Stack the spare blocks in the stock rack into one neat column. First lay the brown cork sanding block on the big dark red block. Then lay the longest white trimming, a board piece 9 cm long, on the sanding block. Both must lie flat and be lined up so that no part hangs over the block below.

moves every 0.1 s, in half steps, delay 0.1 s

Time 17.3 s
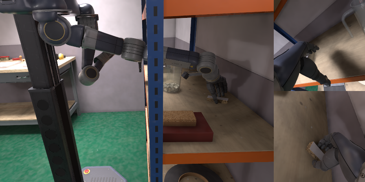C521 R591589441531595493542493591045t515518624i521578626m504578625r487578622l473580609e494528438 L515571538533594509409534477096t515512623i521394624m504394625r487393622l472396602e433565475

Ri500487500m500488500r500488500l500488500
Rt500511500i500489500m500489500r500489500l500489500
Rt501503499i500498499m500500499r500495500l500495500
Rt502511497i500495498m500500499
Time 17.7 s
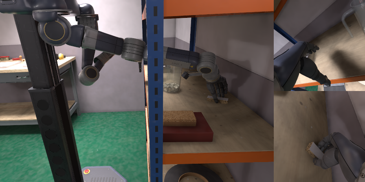C521 R591589441531595493542494591027t514525625i521567626m504567626r487566622l473568609e494528438 L515571538533594509409534477096t515512623i521394624m504394625r487393622l472396602e433565475

Rt502520494i500491497m500498498
Rt502517495i500491497r500498499
Rt501517495i500489497m500494498r500496499l500498500
Rt501513497i499490498m500495499r500497499
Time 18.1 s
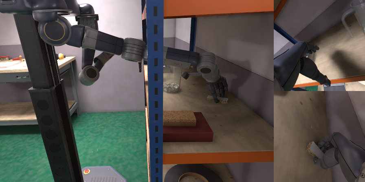C521 R591589441531595493542493591025t515527624i521568625m504568625r487564622l473566609e494528438 L515571538533594509409534477096t515512623i521394624m504394625r487393622l472396602e433565475

hold
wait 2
R496472500
R496446498500502500500e501474518
R489428493500510500500
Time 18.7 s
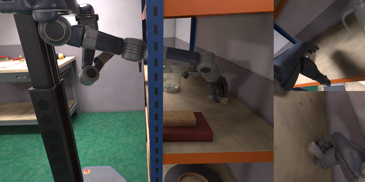C521 R591587441531595493542493591025t515527624i521567626m504567625r487562621l473564609e494527439 L515571538533594509409534477096t515512623i521394624m504394625r487393622l472396602e433565475

R481426485500522500500
R472450478500534500500t501515496i500490497
R466478471500544500500t501517495i500489497
R463494467498548500500t501519494i500488496m500495498e462514553
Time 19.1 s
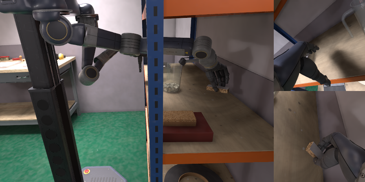C521 R588573438530595488556493583025t515527624i521567626m504567625r487562621l473564609e490524450 L515571538533594509409534477096t515512623i521394624m504394625r487393622l472396602e432564475

R465494465498548500500t501521494i500488496e464508547
R463494465500546500500t501520494e465506541
R463492465500546500500
R465492467498548502500
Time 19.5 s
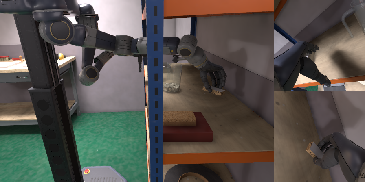C521 R579572429523595478584493554025t515527624i521567625m504567625r487562621l473564609e480527463 L515571538533594508409534477096t515512623i521394624m504394625r487393622l472396602e433565475

R465492467498548500500
R465492467500548500500
R465492465500548500500t501517495i499489497e478496522
R465492465500546500500t501519494i499488497e479494520
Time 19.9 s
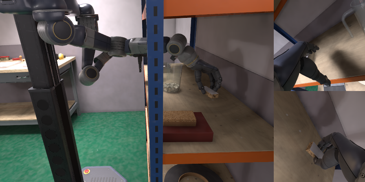C521 R571571421513595471598493520025t515527624i521567625m504567625r487562621l473564609e473527469 L515571538533594509409534477096t515512623i521394624m504394625r487393622l472396602e433565475

R465494465500546500500t501517495i499489497e483500513
R465494465500548502500t501515496i500490498m500496499e487502509
R465492465500548502500e491502507
R465492465500548500500t501517495i500489497m500495498e494506502
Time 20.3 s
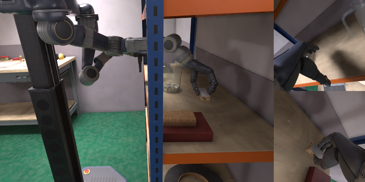C521 R564570414503595469599493489025t515527624i521567625m504567625r487562621l473564609e471527471 L515571539533594509409534477096t515512623i521394624m504394625r487393622l472396602e433565475

R465492465500548500500t501515496i499490497e496510498
R465492463498548500500t500513496m500496498e502510494
R465494463498548500500e507508491
R465494463500548500500r501500500
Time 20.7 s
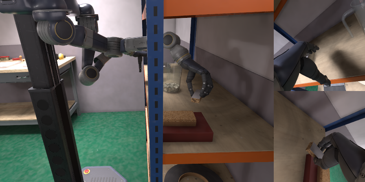C521 R555568405490595470587493451025t514527624i521567625m504567625r487562621l473564609e470529471 L515571539533594509409534477096t515512623i521394624m504394625r487393622l472396602e433565475

R465492463500548500500i500491498
R465492463500548500500t501514497
R465494463500546500500
R463494463500546500500e525494482
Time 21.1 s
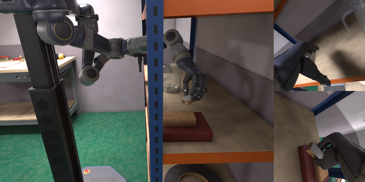C521 R549567399481595474567493426025t514526624i521567625m504567625r488562621l473564609e472530468 L515571538533594508409534477096t515512623i521394624m504394625r487393622l472396602e433565475

R463492463500548500500
R465494463500548500500
R465496463500546500500
R467498466500544500500
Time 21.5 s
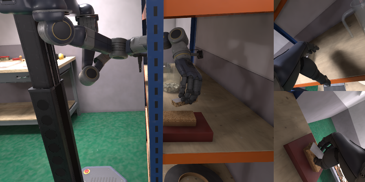C521 R541566391474595482536493407025t514527624i521567626m504567625r488563621l473564609e477530464 L515571538533594509409534477096t515512623i521394624m504394625r487393622l472396602e433565475

R472502470500540500500e530488474
R478508480502532500500
R485512487500522502500
R491508493500512502500
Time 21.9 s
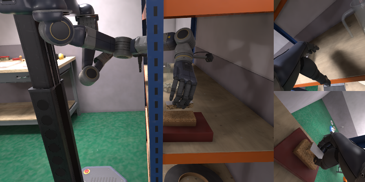C521 R535566385470595492507493400025t514527624i521567626m504567625r488563621l473564609e483528459 L515571538533594509409534477096t515512623i521394624m504394625r487393622l472396602e433565475

hold
hold
hold
R500510500500502500500t502514496m501496499r499500500
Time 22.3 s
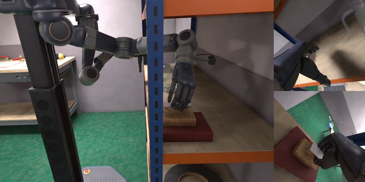C521 R534568384469595493501493400025t514527624i521567626m504567625r488563621l473564609e484528457 L515571538533594509409534477096t515512623i521394624m504394625r487393622l472396602e433565475

R502520498
R504524498500504500500
R504520498t501511497i500493498m500497499
R500510498t500503500i500497500m500499500
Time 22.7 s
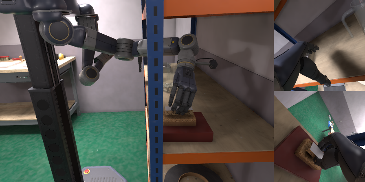C521 R535572384469595494499493400025t514527624i521567626m505567625r487563621l473564609e484530456 L515571538533594509409534477096t515512623i521394624m504394625r487393622l472396602e433565475

Rt500499500i500501500m500501500r500501500l500501500
Rt500498500i500502500m500502500r500503500l500503500
Rt500497500i500503500m500504500r500504500l500504500
R498500500t500496500i500504500m500505500r500505500l500505500
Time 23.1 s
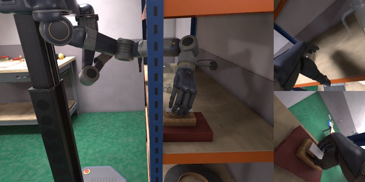C521 R535573383469595494499493400029t514524624i521569626m504569625r487564621l473566609e485530455 L515571538533594509409534477096t515512623i521394624m504394625r487393622l472396602e433565475

R498500500t500491500i500509500m500509500r500514500l500513500
Rt501490500r501511500l500512500
Rt501491500r500509500l500510500
Rt501496500r500503500
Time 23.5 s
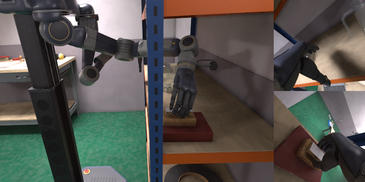C521 R535573383469595494499494400046t514516624i521577626m504578625r487577621l473578609e485530455 L515571538533594509409534477096t515512623i521394624m504394625r487393622l472396602e433565475

Rt501500500
Rt500502500
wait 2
R498474500
R496452504
R490444527e496472520
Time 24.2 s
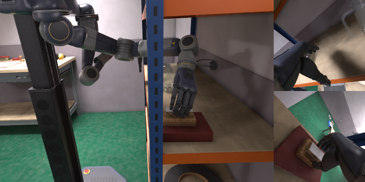C521 R535571383469595494499493400048t515515624i521578626m504578625r487578621l473581609e485530455 L515571538533594509409534477096t515512623i521394624m504394625r487393622l472396602e433565475

R484448551t500496500i500504499m500504500r500504500l500504500e485474533
R480466576t500487500i500512499m500512500r500513500l500509500e469486543
R475486590t500480500i500520500m500519500r500516500l500515497e457500545
R474494596t500477499i500519500m500522500r500523500l500516495e455502544
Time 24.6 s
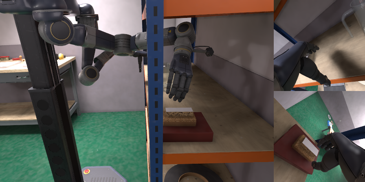C521 R533561394469595494499493400056t515511624i521583625m504583625r487583621l473585609e481525462 L515571538533594509409534477096t515512623i521394624m504394625r487393622l472396602e433565475

R473496594i500512500m500517500l500511495e455500540
R475494586t500491499i500505500l500508496e460498533
R478496578i500505499r500504500l499506497e466496527
R483496560e475496518
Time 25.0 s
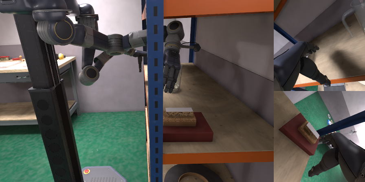C521 R527560414469595494499493400096t515488623i521603625m504606626r487605622l473600605e470526472 L515571539533594508409534477096t515512623i521394624m504394625r487393622l472396602e433565475

R487496541e485496511
R494498521e494498504
Re500500500
hold
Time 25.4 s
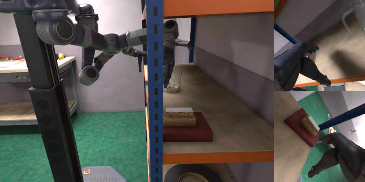C521 R525559424469595494499493400096t515488623i521606624m504606626r487607622l472604602e466525475 L515571539533594508409534477096t515512623i521394624m504394625r487393622l472396602e433565475

R498500496
hold
hold
hold
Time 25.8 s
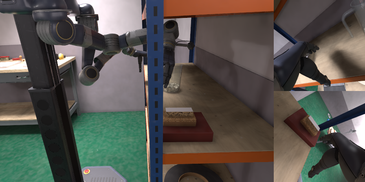C521 R525559424469595494499493400096t515488623i521606624m504606626r487607622l472604602e466525475 L515571538533594508409534477096t515512623i521394624m504394625r487393622l472396602e433565475

R498500498
hold
hold
hold
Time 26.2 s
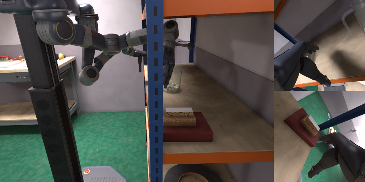C521 R525559424469595494499493400096t515488623i521606624m504606626r487607622l472604602e466525475 L515571539533594508409534477096t515512623i521394624m504394625r487393622l472396602e433565475

hold
hold
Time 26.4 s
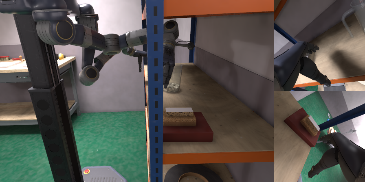C521 R525559424469595494499493400096t515488623i521606624m504606626r487607622l472604602e466525475 L515571539533594508409534477096t515512623i521394624m504394625r487393622l472396602e433565475

hold
hold
hold
hold
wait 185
done
